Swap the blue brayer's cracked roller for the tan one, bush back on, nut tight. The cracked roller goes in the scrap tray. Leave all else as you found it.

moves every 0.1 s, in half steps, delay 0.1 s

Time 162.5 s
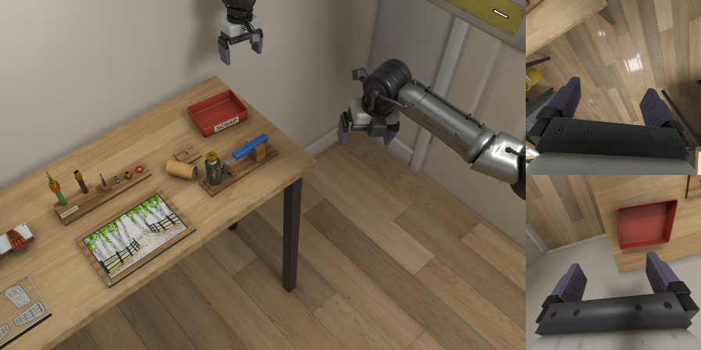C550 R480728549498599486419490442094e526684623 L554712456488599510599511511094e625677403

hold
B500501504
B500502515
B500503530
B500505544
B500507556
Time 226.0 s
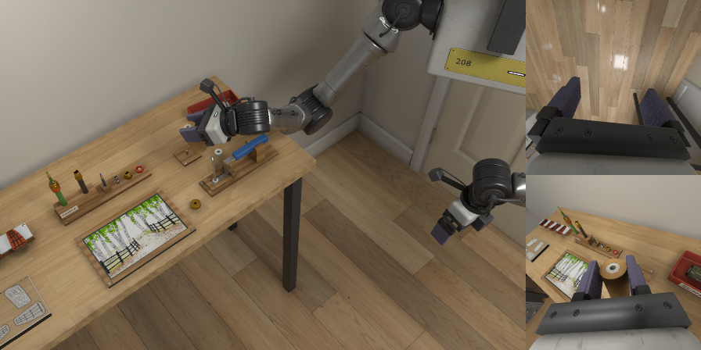C550 R452721473408533521523502597039e529753520 L606748419484599503581511557094e694713407

R546500485509498531500
R525514492505500520500
R508518497
R502510498502500502500
hold
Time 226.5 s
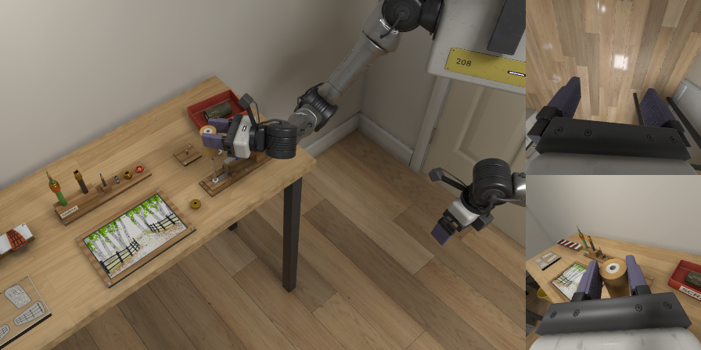C550 R463721469403507522522500598039e533757526 L606748419484599503581511557094e694713407

hold
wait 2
R498500500
R496500501
hold
hold
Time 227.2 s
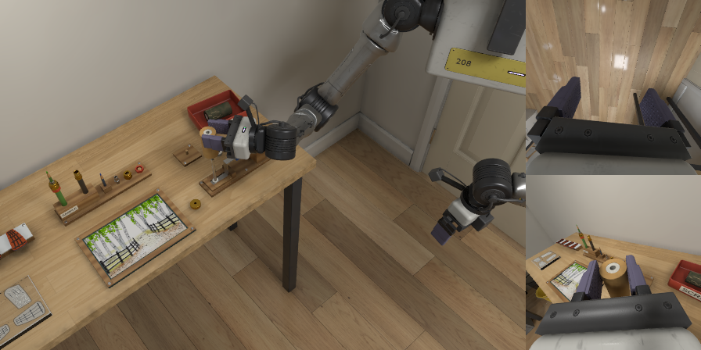C550 R462721469403507522522500598039e533757526 L606748419484599503581511557094e694713407

hold
R502500500
R502504500
R502508500
R502510500
R500510500
R500510500
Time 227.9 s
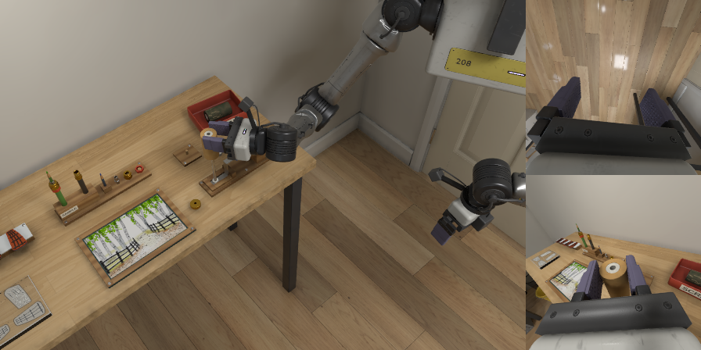C550 R463723469403507522522499598039e534757527 L606748419484599503581511557094e694713407

R500510500
R500510500
R500508500
R500508500
R500508500
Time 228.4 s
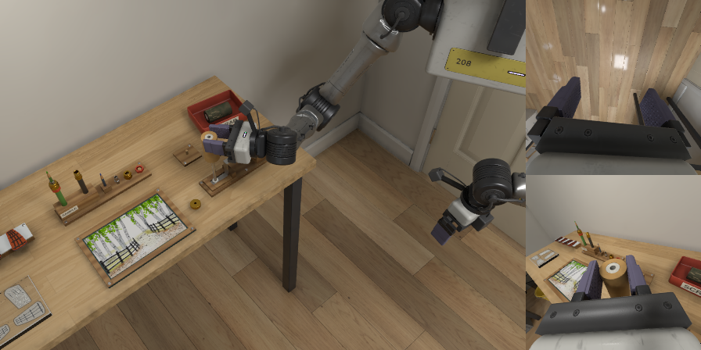C550 R463726469403507522522500598039e535758527 L606748419484599503581511557094e694713407

R500510500
R500508500
hold
hold
R500518500
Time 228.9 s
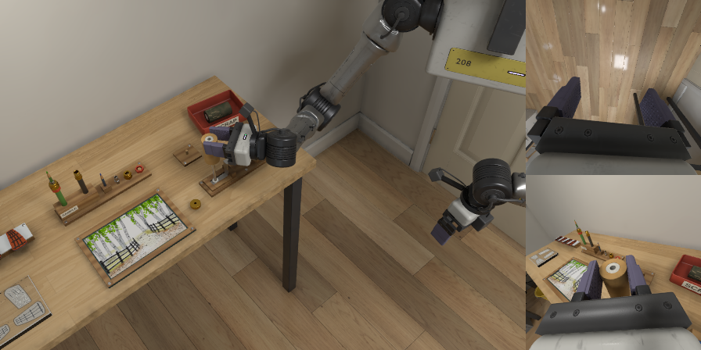C550 R463727469403507522522500598039e535759528 L606748418484599503581511557094e694713407

R500536500
R502548500
R500552500
R500554500
R500552500
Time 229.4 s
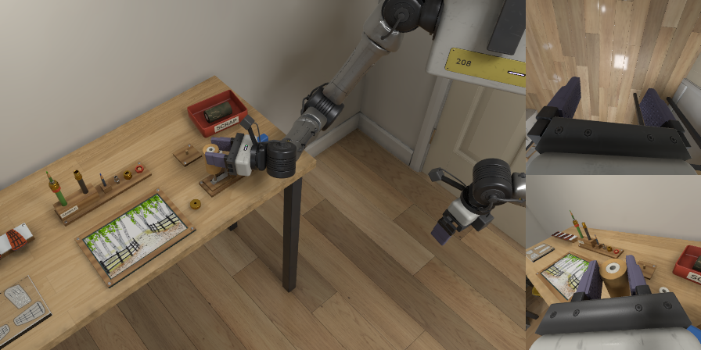C550 R463739469403507522522500598039e538760530 L606748419484599503581511557094e694713407

R500542500498500500500
R500532500
R500522500
R500514500
hold
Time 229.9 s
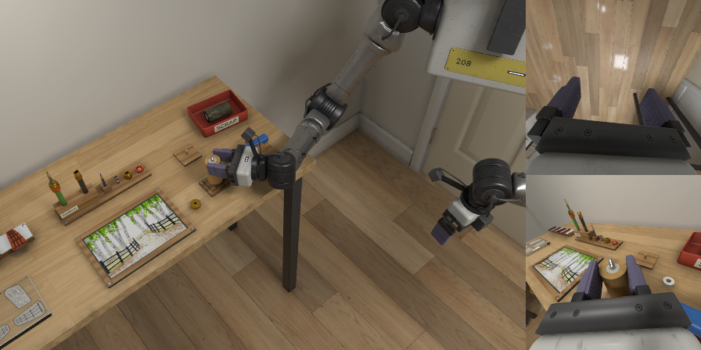C550 R463748469403507522522500598039e541762532 L606748419484599503581511557094e694713407

hold
hold
R500500500500502500510
R500500500500502500503
R500490500500500500500
R500470500
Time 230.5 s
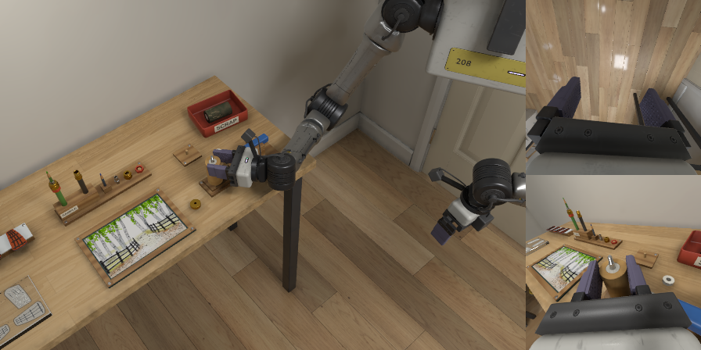C550 R463749469403507523523500597039e541762531 L606748419484599503581511557094e694713407

R498452502501496496500
R497444507503490490500
R495450519506480483500
R493466537506472475500
R493486550508464471500
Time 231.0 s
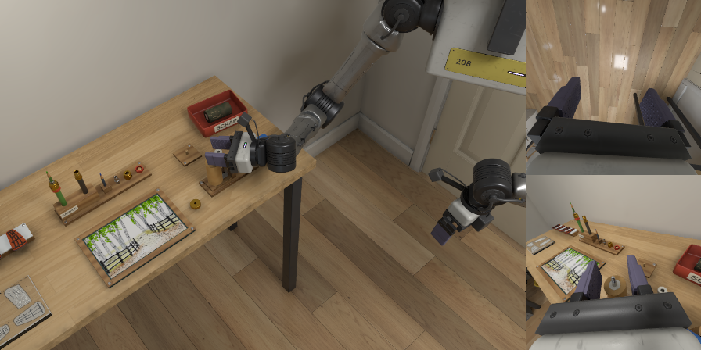C550 R462737471402514515515497599042e538760534 L606748418484599503581511557094e694713407

R494508555509458466500
R494526555509452466500e490474613
R495538549509450466500e494466614
R500550542509448466500e494456612
R501558536508448469500e493448606
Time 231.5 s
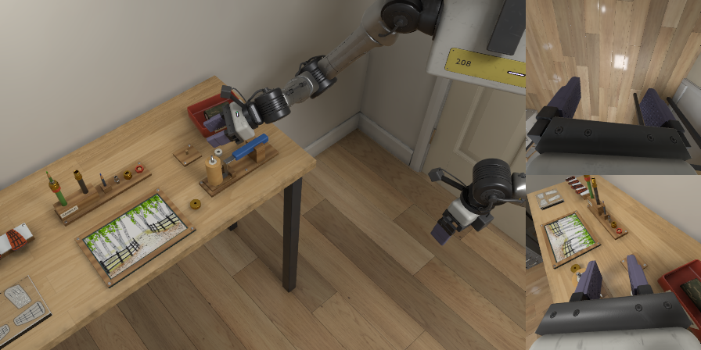C550 R461740485412543479472490596042e534754561 L606748419484599503581511557094e694713407

R501562532504450471500e486434601
R502562526503456475500e471412595
R503554520501466482500e462406576
R502542514500476488500e467420551
R503528506499486492500e477450525
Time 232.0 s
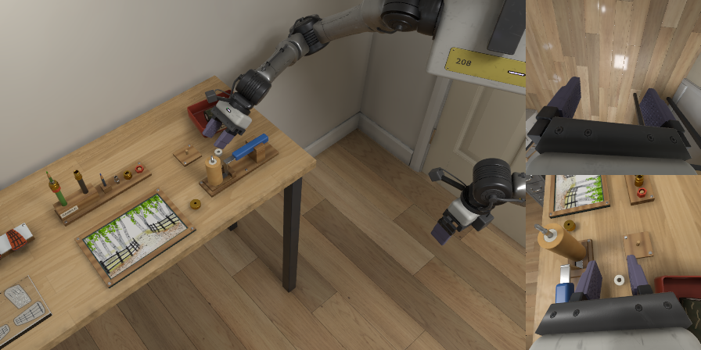C550 R461756493440562449434497575042e529734587 L606748419484599503581511557094e694713407

R502514502499494496500
hold
hold
hold
R500514500
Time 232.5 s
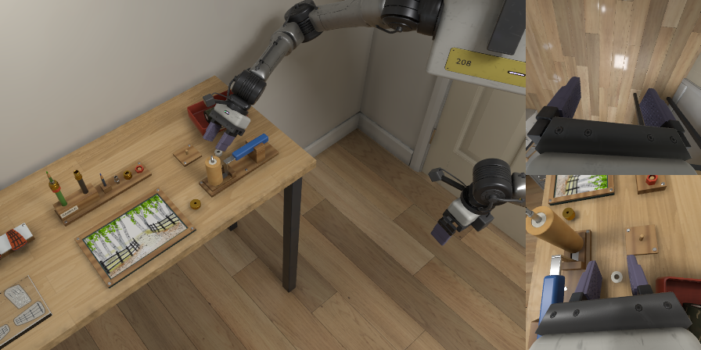C550 R461759494446564446429500570042e526727591 L606748419484599503581511557094e694713407

R502528500e496496501
R502530500e492488501
R500524500e492490499
R500518500e498498498
R500514500e500504498
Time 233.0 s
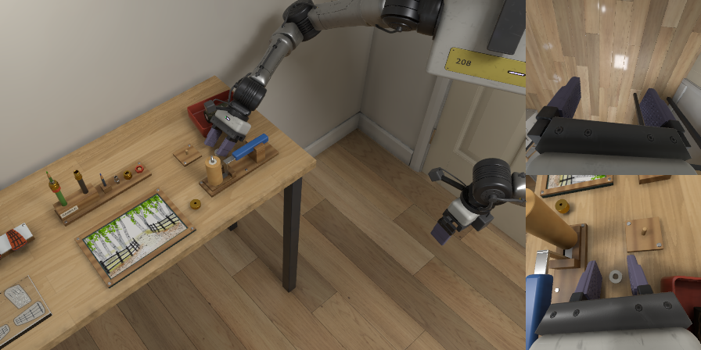C550 R461765494446564446429500570042e525726591 L606748419484599503581511557094e694713407

R500508500e502502500
hold
hold
hold
R500500502500498500460
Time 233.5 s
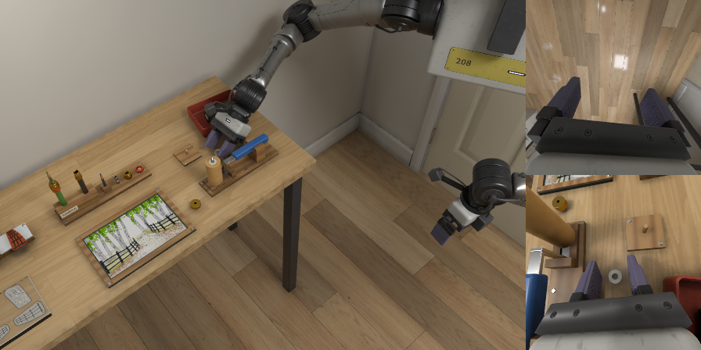C550 R461767494446564446429500571042e525727590 L606748419484599503581511557094e694713407

R500500500500498500460
R500500500502500500460
hold
R500500500500500500460
R500500500
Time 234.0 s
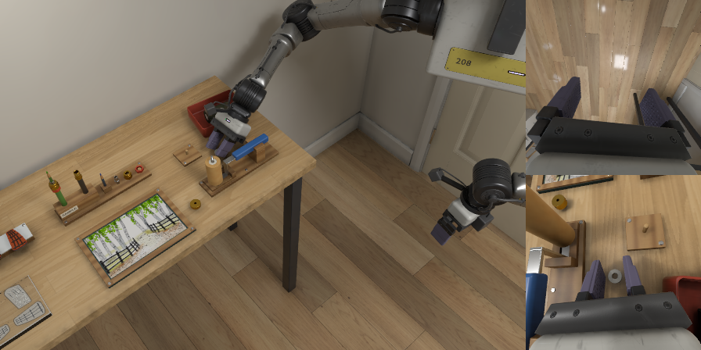C550 R461767494446565446429500570026e525726590 L606748418484599503581511557094e694713407

hold
hold
R500496500
R500480500
R500462498e495488505
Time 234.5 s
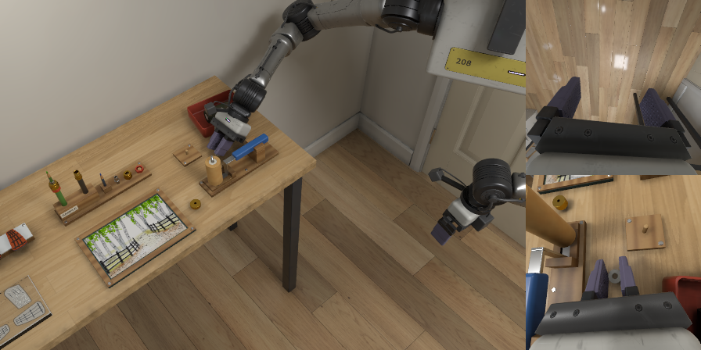C550 R461766494446565446429500570021e525726590 L606748418484599503581511557094e694713407

R499440494500498500500e487476506
R500424488500494500500e477462505
R501416476500494500500e469460496
R501414464500494500500e461460483
R501420447500492500500e453458470
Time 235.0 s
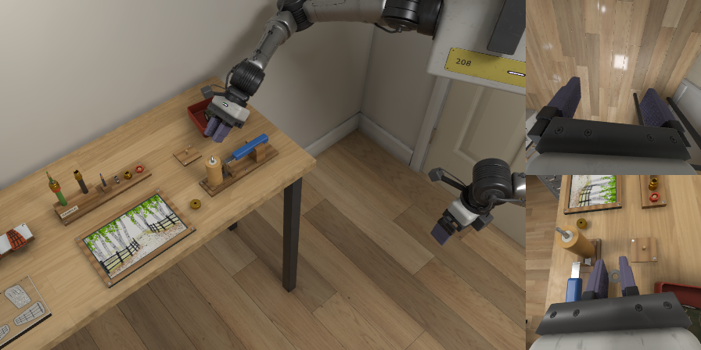C550 R462745489449565443426500567020e518716590 L606748419484599503581511557094e694713407

R501430435500492500500e450460459
R501444425500492500500
R503460423500492500500
R503482433
R503500449500498500500
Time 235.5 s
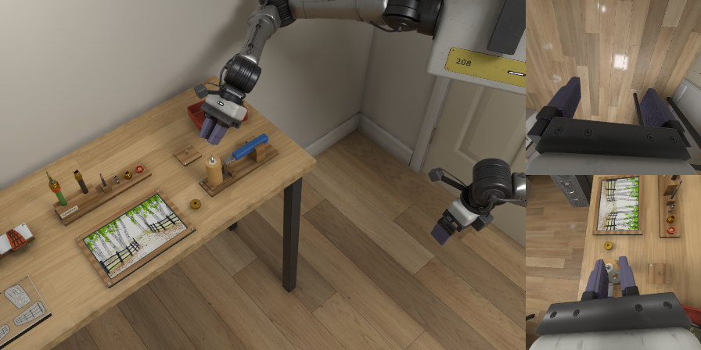C550 R462732472453565440422500562020e506706580 L606748418484599503581511557094e694713407

R502514471
R501520490500498500500
R500516500
hold
hold
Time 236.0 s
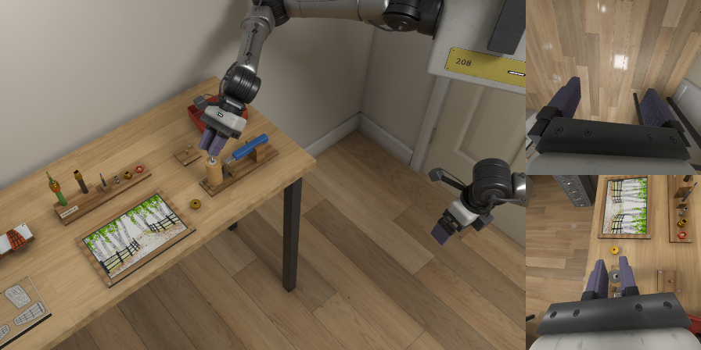C550 R462735466453565440421500561020e501701574 L606748419484599503581511557094e694713407

hold
hold
R502504500
R502508500
R500510498
R500510500
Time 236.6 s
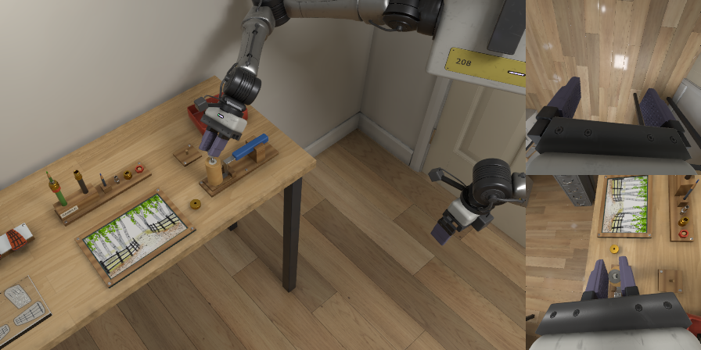C550 R462737466453565440421500561020e501701574 L606748419484599503581511557094e694713407

R500510500
R500512500
R500510500
R500510500
R500510500
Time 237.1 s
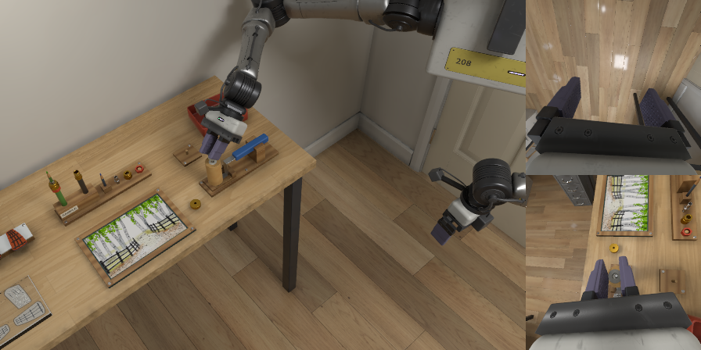C550 R462740466453565440421500561020e501702574 L606748419484599503581511557094e694713407

R500510500
R500510500
R500510500
R500510500
R500510500
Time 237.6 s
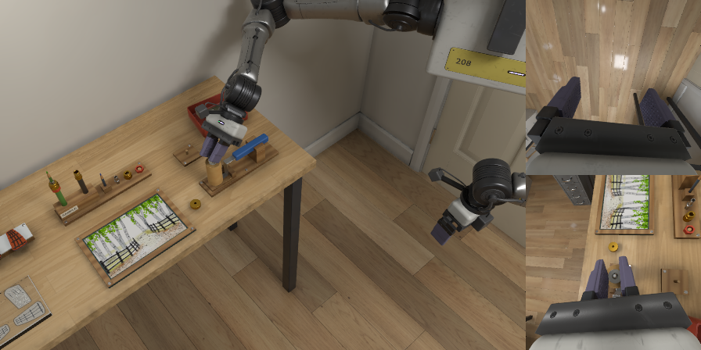C550 R462742466453565440421500561020e501702573 L606748419484599503581511557094e694713407

hold
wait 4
R502500500
hold
hold
hold
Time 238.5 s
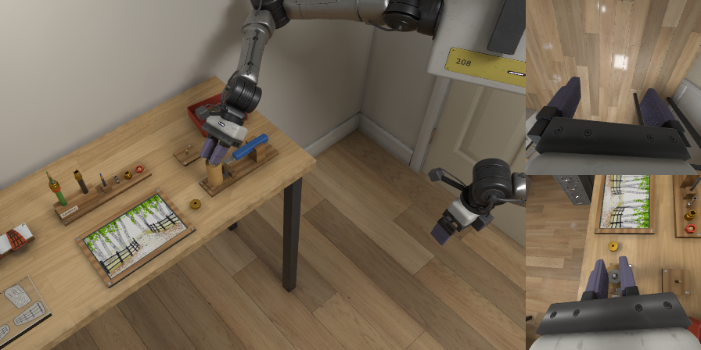C550 R462743466453565440421500561020e501703573 L606748418484599503581511557094e694713407

R502502500500500500522
hold
hold
R500502502
hold
hold
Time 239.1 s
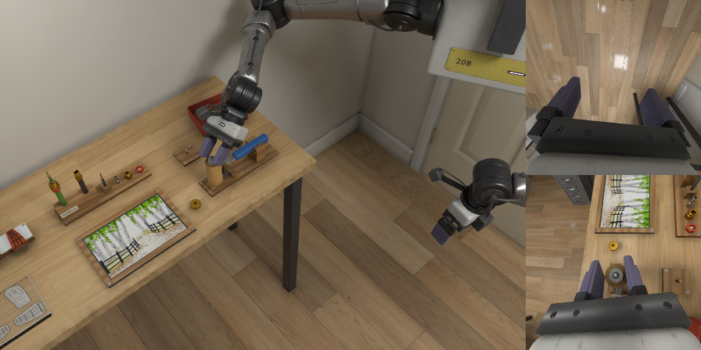C550 R462743466453565440421500561038e501703573 L606748419484599503581511557094e694713407

hold
hold
Re507518503
Re514542502
Re520558499
Re524564497
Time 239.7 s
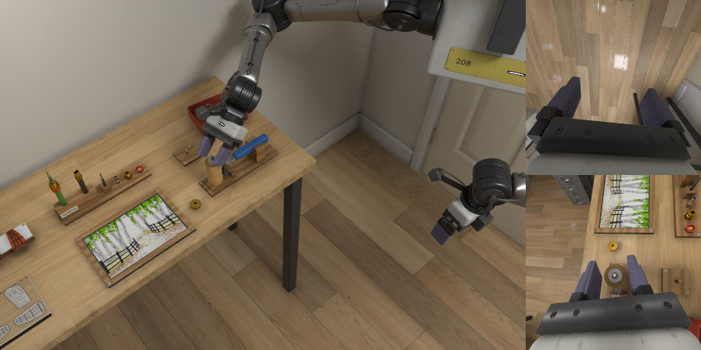C550 R462743466453565440421500561042e503707574 L606748419484599503581511557094e694713407

Re527566492
Re529566488
R500496500e526558486
R500482500e507516495
R500464498
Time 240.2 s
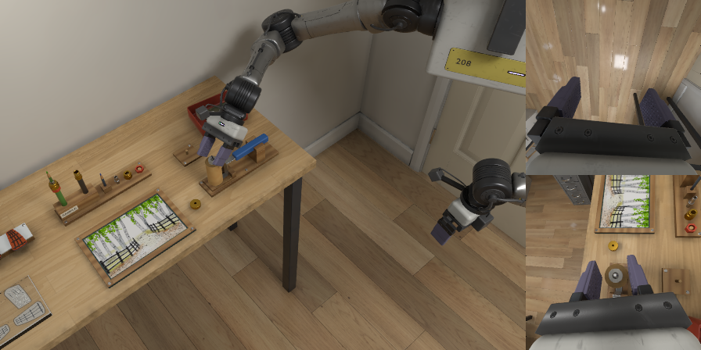C550 R462743466453565440421500561042e510724571 L606748418484599503581511557094e694713407

R493460493503500495500
R490472485508502489500
R482494470518504483500e461462453
R476512459523504478500e458462431
R475526463527504474500e460456429
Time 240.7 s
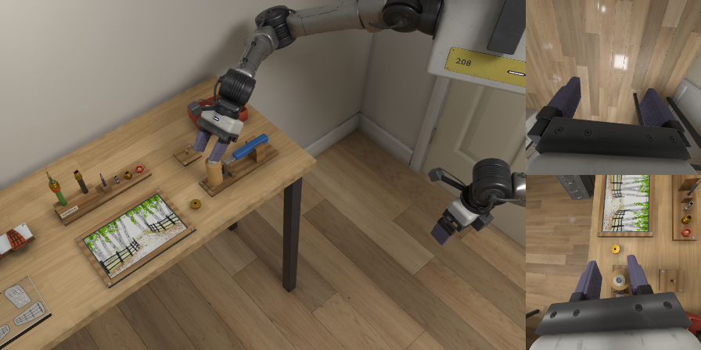C550 R460737463458572445422501562042e503716565 L606748419484599503581511557094e694713407

R478534473529506474500
R480540477529508474500
R484554472534508469500
R486568472541508464500
R488570475540508466500
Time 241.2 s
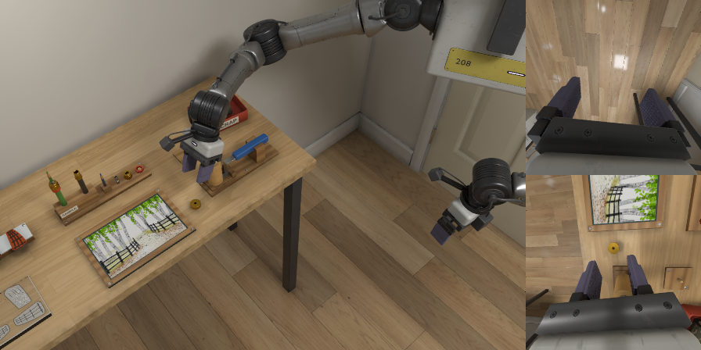C550 R454747455477593470426504568042e497714543 L606748419484599503581511557094e693714407

R493566483534508473500
R497554490528506482500
R499540494519504489500
R497522496507502495500
hold
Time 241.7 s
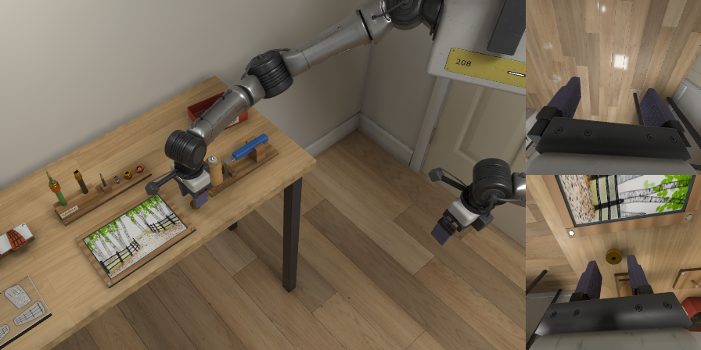C550 R452763450499600499431500572042e500718517 L606748418484599503581511557094e694713407

hold
hold
R500512500
R500524500
R500526502
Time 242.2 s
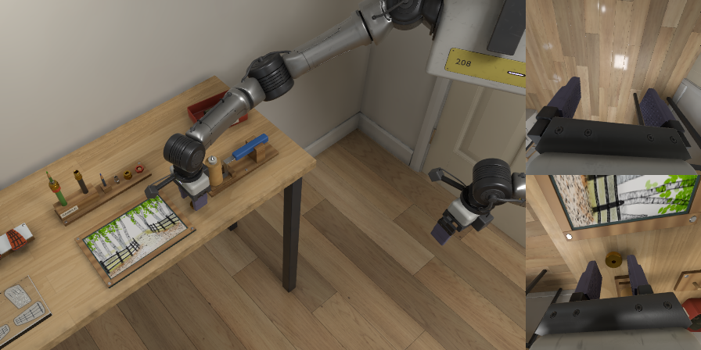C550 R452766450500600500431500573042e501719516 L606748418484599503581511557094e694714407

R500520502
R500514500
R500512500
hold
hold
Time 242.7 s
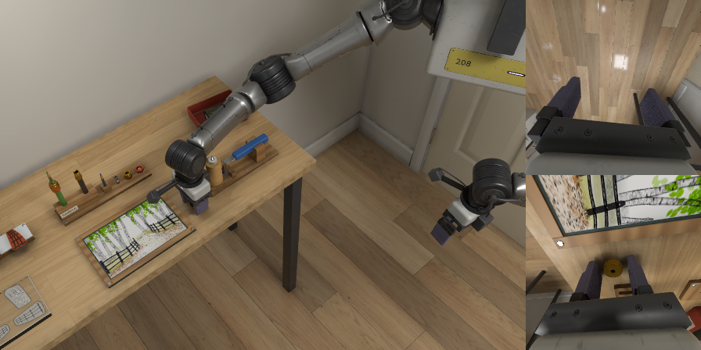C550 R452770451500600500431500573042e502720516 L606748419484599503581511557094e694714407

hold
R500500498500500500460
R500500498500500500460
R500500500500500500460
hold
R500500500500500500460
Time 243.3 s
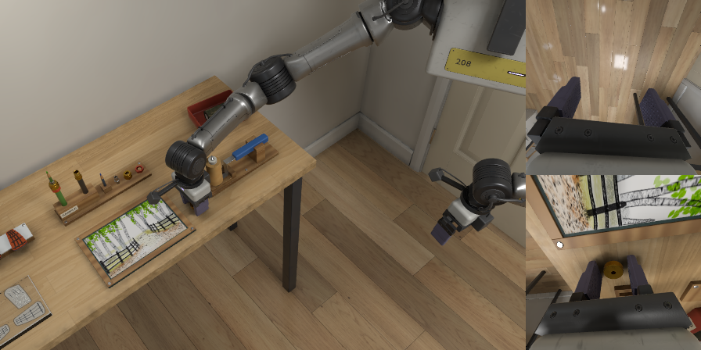C550 R452770451500600500431500573036e502720516 L606748418484599503581511557094e694714407

hold
hold
hold
R500490500
R500470500
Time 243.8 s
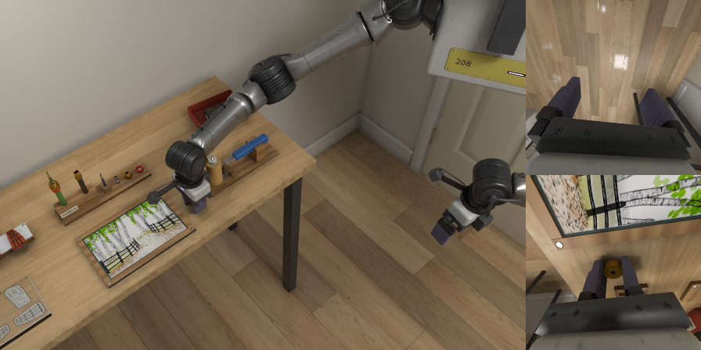C550 R452770451500600500431500573027e502720515 L606748419484599503581511557094e694714407

R500446502
R501426504
R506414511
R513410518
R518414530e477458548
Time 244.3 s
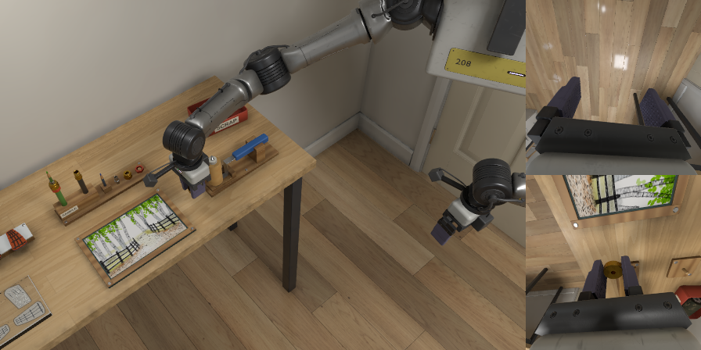C550 R453752452499600499431500573027e499715519 L606748418484599503581511557094e694714407

R526422543e471444565
R534438554e477450578
R539462559
R536480553
R528492540
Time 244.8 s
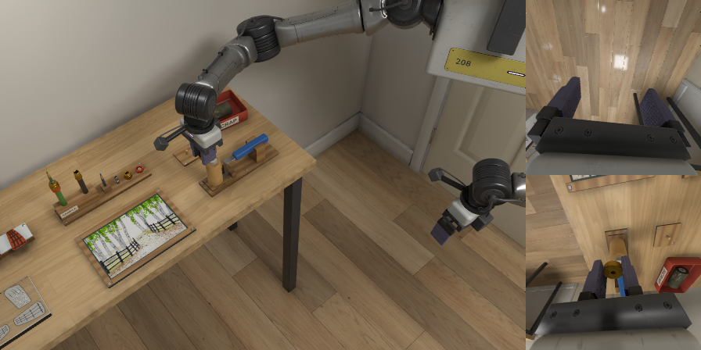C550 R462735466499600500431500573027e493702541 L606748419484599503581511557094e694713407

R516498524
R507500509
hold
hold
hold
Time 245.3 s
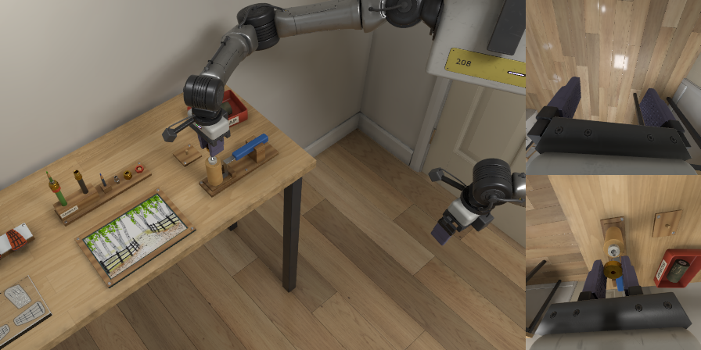C550 R465735469500600500431500573027e493700545 L606748418484599503581511557094e694713407

R498502500
R498506500
R498510500
R498510500
R498510500
R498510500
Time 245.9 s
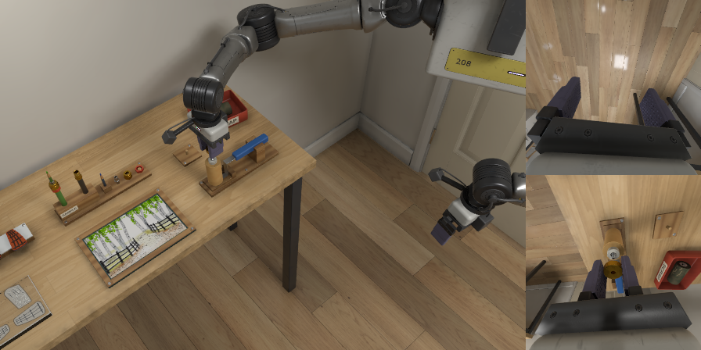C550 R464737469500600500431500573027e493700545 L606748419484599503581511557094e694713407

R500512500
R500510500
R500510498
R498510498
R500510500
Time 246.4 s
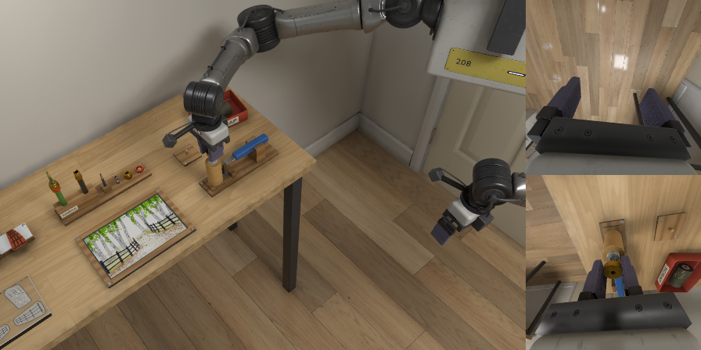C550 R464740469500600500431500573027e493701545 L606748419484599503581511557094e694713407

R500510502
R500510500
R500512500
R502510500
hold
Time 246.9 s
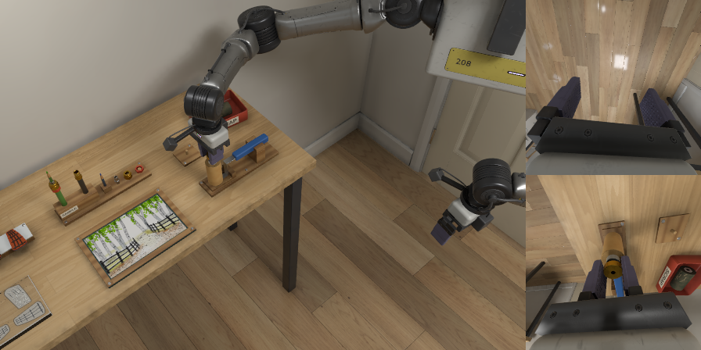C550 R464743469500600500431500573027e493702545 L606748418484599503581511557094e694713407

hold
hold
R502502500502510500500
R500502500502528500500
R500502500500562500500
R500502502500594500500
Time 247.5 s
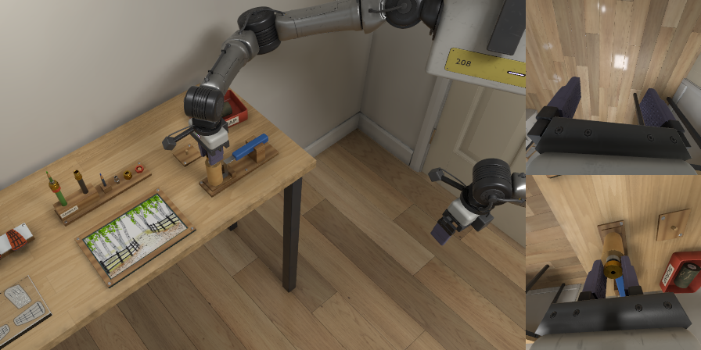C550 R464743469500600500439500579027e494703545 L606748418484599503581511557094e694713407

R500502500500610500500
R500502500500612500500
R500502500500612500500
R500502500500612500500
R502502500500612500500
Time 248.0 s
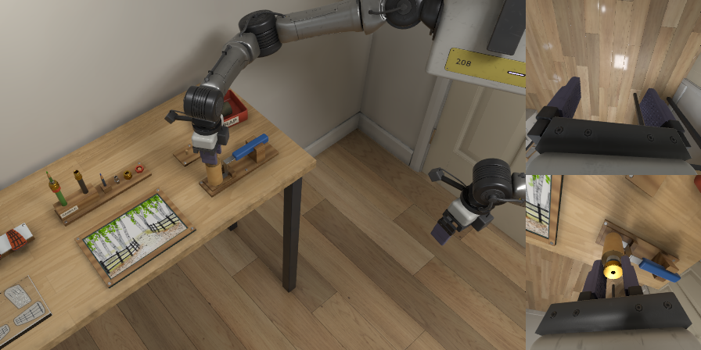C550 R464743469500600500540500592026e494706544 L606748418484599503581511557094e694713407

R502502500500612500500
R500502500500610500500
R500502502500612500500
R502502502500612500500
R502502502500612500500
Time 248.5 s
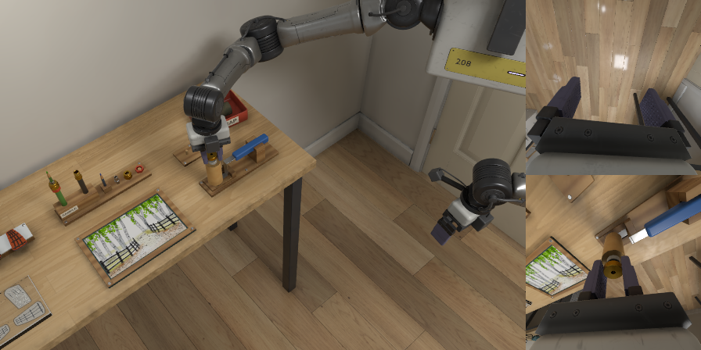C550 R464743469500600500599500510026e495710543 L606748418484599503581511557094e694713407

R502502502500612500500e503510495
R502502502500612500500e502504498
R502502502500610498500e499502496
R502502502500612498500e498496500
R502502502500612500500
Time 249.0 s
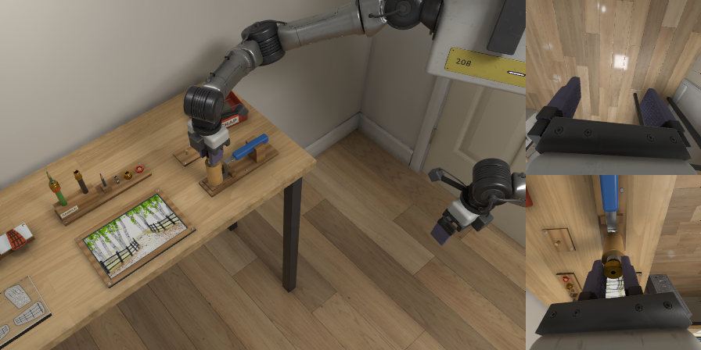C550 R464743469500600500567500426026e496711543 L606748418484599503581511557094e694713407

R502502500500610500500e502506498
R502502500500612500500e498496500
R502502502500612500500
R502502502500612498500e500498502
R502502500500612500500e498494502
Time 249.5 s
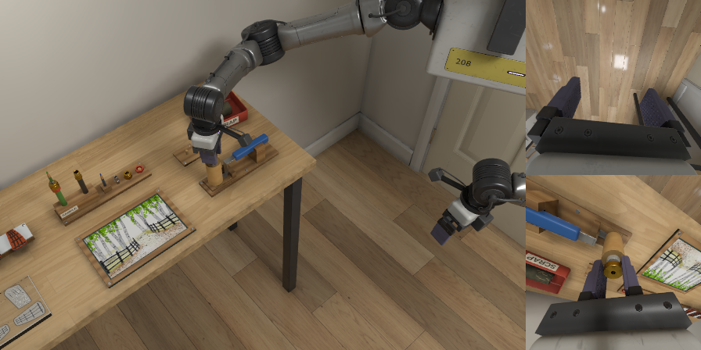C550 R464743469500600500469500405026e496711543 L606748419484599503581511557094e694713407

R502502500500610500500
R502502500500612500500
R502502500500612500500
R502504500500604500500
R500504500500566500500
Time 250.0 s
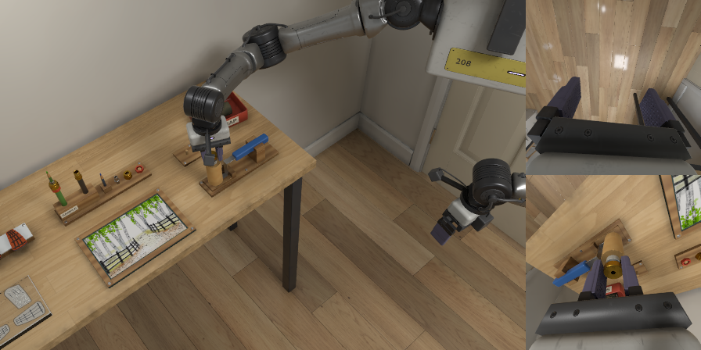C550 R464743469500600500402500480026e497714542 L606748418484599503581511557094e694713407

hold
hold
R502502500500500500500
hold
hold
R500504500500498498510
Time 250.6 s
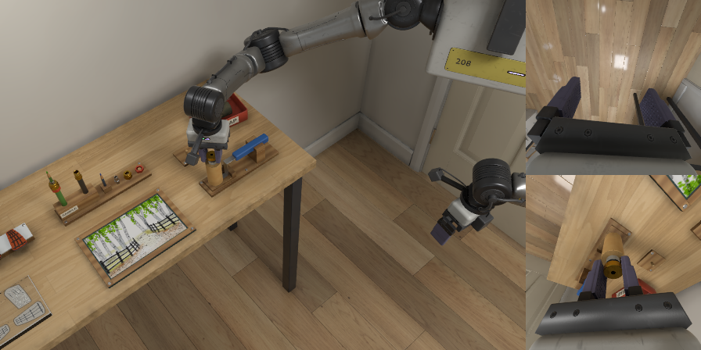C550 R464743469500600500400500509026e498716541 L606748419484599503581511557094e694713407

R500504500500496498509
R502504500500490500500
R502504500500478500500
R500500500500440500500
R498498500500402500500
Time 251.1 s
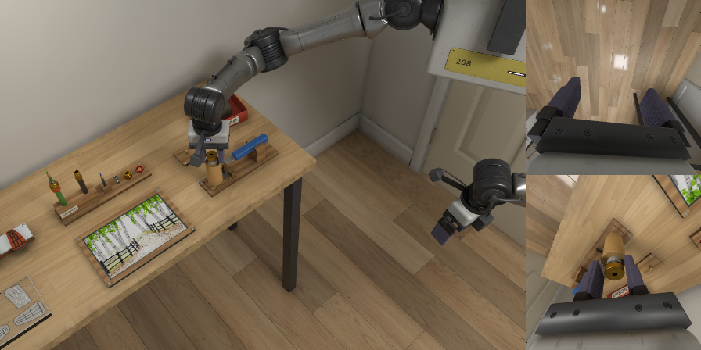C550 R464744469500600500400500495035e498716541 L606748419484599503581511557094e694713407

R498498500500386500500
R500498500500382500500
R500498500500382500500
R500500500500382498500
R500500500500380498500
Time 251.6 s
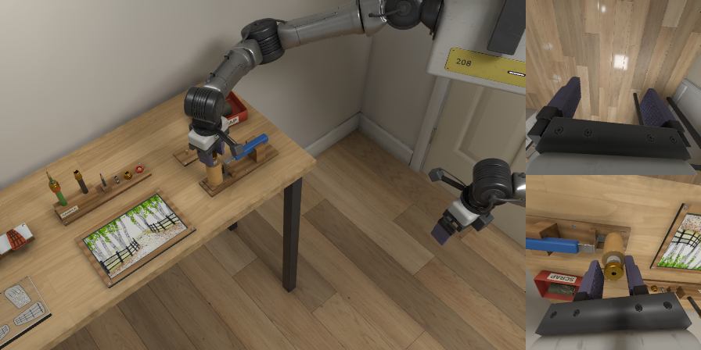C550 R464743469500600500457500410035e496710543 L606748419484599503581511557094e694713407

R500500500500382500500
R500500500500382500500
R500500500500382500500
R500498500500380500500
R500498500500380500500
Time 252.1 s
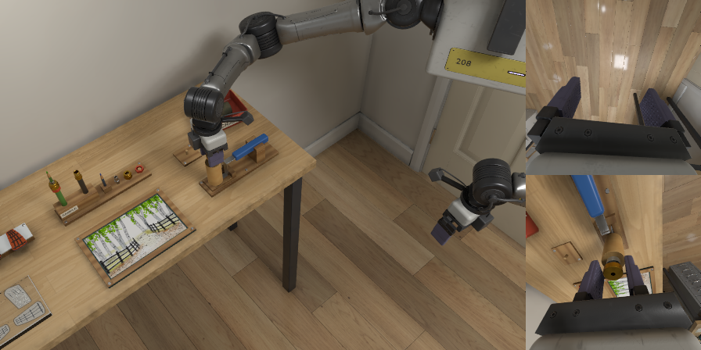C550 R464743469500600500562500422035e494706544 L606748418484599503581511557094e694713407

R500500500500382498500
R500502500500382498500
R500500500500382500500
R500498500500380500500
R500498500500380500500
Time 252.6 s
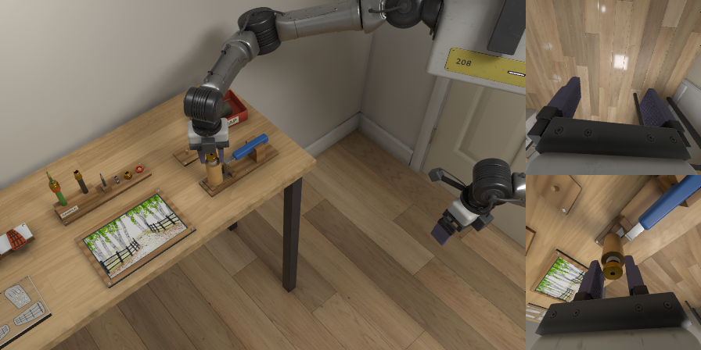C550 R464743469500600500598500521035e494703545 L606748419484599503581511557094e694713407

R500500500500382500500
R500500500498382500500
R500500500500382500500
R500500500500382500500
R500500500500380500500
